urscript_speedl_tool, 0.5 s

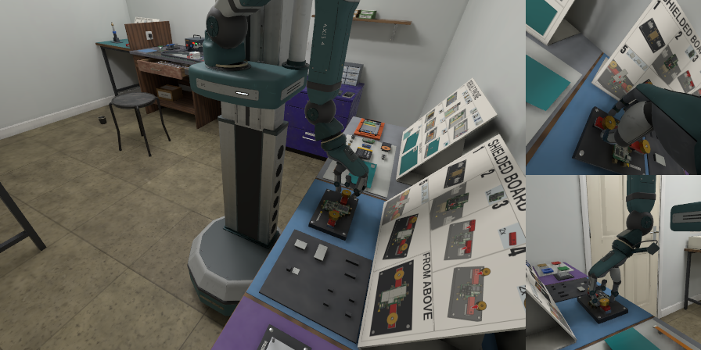R 251 435 544, 1 100 -1, 77 -1 -64, 16, tips 12 26 124, 18 69 125, 7 45 69. Base. Camera 483, 2 58 81, 100 -4 0

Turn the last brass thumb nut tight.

speedl(in_tool([0.000, 0.000, 0.000, 0.00, 0.00, 0.00]), a=5)
rq_move(255)
set_thumb([0.000, 0.031, -0.001])
set_index([0.005, -0.031, -0.005])
set_middle([0.000, 0.000, 0.000])
set_base([0.000, 0.000, 0.000])
